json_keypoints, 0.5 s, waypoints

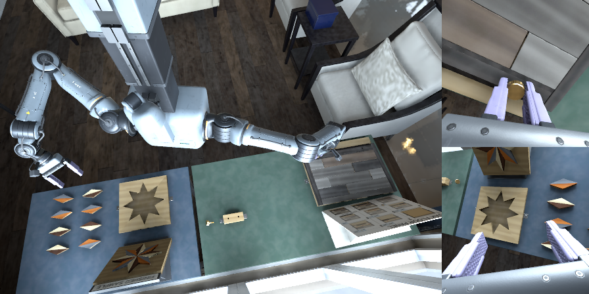R 294 -436 342, 35 45 -82, 56 -80 -20, 94. L -38 780 54, 0 0 -100, 51 -86 0, 26. Base. Camera 520 306 1331, -40 -7 -91, -10 99 -4
{"right": {"points": [251.5, -490.5, 440.5, 261.7, -390.4, 353.8, 325.8, -481.8, 330.6]}, "left": {"points": [-38.5, 779.7, 173.8, -26.5, 760.1, 53.7, -50.3, 800.0, 53.8]}, "base": [0.0, 0.0, 0.000]}

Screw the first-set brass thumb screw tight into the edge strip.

{"right": {"points": [251.3, -490.2, 440.3, 261.4, -390.0, 353.6, 325.5, -481.4, 330.4]}, "left": {"points": [-39.1, 781.4, 173.7, -43.8, 772.5, 53.7, -33.3, 790.1, 53.7]}, "base": [-0.2, 0.0, 0.000]}
